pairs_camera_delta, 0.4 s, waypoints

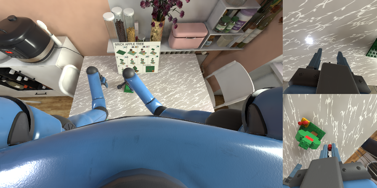R -78 -40 790, 0 39 92, 68 68 -29, 15. L -352 -77 881, 0 38 92, 100 9 -3, 52. Base. Camera 857, 0 -38 -92

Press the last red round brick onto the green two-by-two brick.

R: position x=-32 y=-59 z=+6 rotation rx=+0.3 ry=+0.8 rz=+2.5 grip=-15 | L: position x=+0 y=+0 z=+0 rotation rx=-0.1 ry=+0.0 rz=+0.0 | base forward=+0 left=+0 turn_left=+0.0
